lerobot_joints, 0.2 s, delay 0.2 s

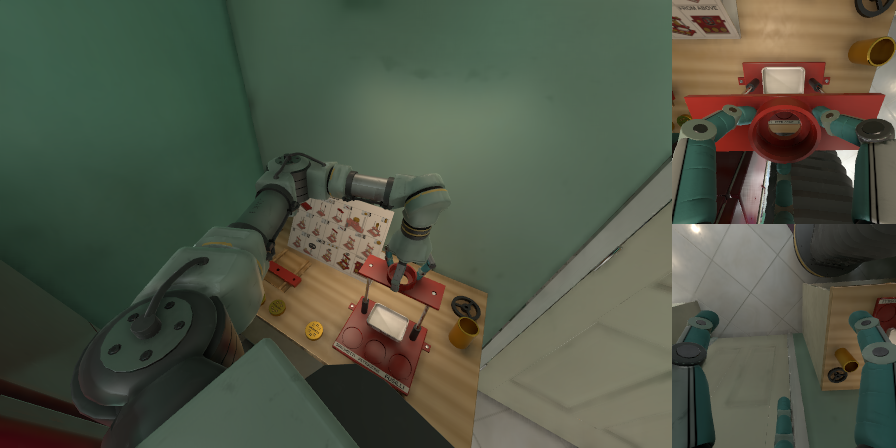R joints 80 59 -66 124 -136 134 126, 399 -289 338, 0 0 -100, 37 93 0, 142, tips 0 -82 147, 71 41 147, -71 41 147. L joints 87 41 -87 110 -128 111 -16, 467 187 274, 0 0 -100, 66 -75 0, 66, tips 0 42 146, 35 -20 146, -36 -21 146. Torso joints 457. Base. Head 44 39. Camera 89 58 744, 56 53 -64, 69 -72 0
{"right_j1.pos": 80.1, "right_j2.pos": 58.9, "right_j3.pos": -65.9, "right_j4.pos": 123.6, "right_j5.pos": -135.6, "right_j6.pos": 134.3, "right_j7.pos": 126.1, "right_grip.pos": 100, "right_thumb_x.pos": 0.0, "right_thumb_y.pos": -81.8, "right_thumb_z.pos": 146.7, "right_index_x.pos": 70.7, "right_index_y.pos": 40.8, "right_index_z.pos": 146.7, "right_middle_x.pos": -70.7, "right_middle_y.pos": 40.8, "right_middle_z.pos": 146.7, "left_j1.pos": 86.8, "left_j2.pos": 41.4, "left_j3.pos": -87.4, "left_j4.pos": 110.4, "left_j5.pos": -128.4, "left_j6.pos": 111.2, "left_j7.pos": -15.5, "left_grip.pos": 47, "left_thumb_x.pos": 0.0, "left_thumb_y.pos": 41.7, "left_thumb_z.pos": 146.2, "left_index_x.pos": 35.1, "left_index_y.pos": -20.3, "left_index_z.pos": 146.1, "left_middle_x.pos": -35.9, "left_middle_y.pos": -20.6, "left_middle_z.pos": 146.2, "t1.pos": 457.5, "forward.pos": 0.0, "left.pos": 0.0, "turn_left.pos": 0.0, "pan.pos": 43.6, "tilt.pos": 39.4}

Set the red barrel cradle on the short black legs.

{"right_j1.pos": 80.1, "right_j2.pos": 58.9, "right_j3.pos": -65.8, "right_j4.pos": 123.6, "right_j5.pos": -135.6, "right_j6.pos": 134.3, "right_j7.pos": 126.1, "right_grip.pos": 100, "right_thumb_x.pos": 0.0, "right_thumb_y.pos": -81.8, "right_thumb_z.pos": 146.7, "right_index_x.pos": 70.7, "right_index_y.pos": 40.8, "right_index_z.pos": 146.8, "right_middle_x.pos": -70.7, "right_middle_y.pos": 40.8, "right_middle_z.pos": 146.8, "left_j1.pos": 85.5, "left_j2.pos": 41.4, "left_j3.pos": -87.8, "left_j4.pos": 110.3, "left_j5.pos": -129.1, "left_j6.pos": 110.1, "left_j7.pos": -15.1, "left_grip.pos": 36, "left_thumb_x.pos": 0.0, "left_thumb_y.pos": 13.3, "left_thumb_z.pos": 137.3, "left_index_x.pos": 3.0, "left_index_y.pos": 0.4, "left_index_z.pos": 131.2, "left_middle_x.pos": -2.8, "left_middle_y.pos": 1.2, "left_middle_z.pos": 131.2, "t1.pos": 457.6, "forward.pos": 0.0, "left.pos": 0.0, "turn_left.pos": 0.0, "pan.pos": 43.5, "tilt.pos": 39.4}
